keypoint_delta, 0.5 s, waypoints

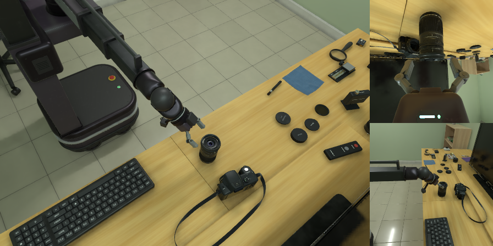R 94 774 475, 66 72 -24, 33 1 94, 70. Camera 889, 4 82 57, 100 -5 0

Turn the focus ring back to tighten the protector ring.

R499556501501497499501497499
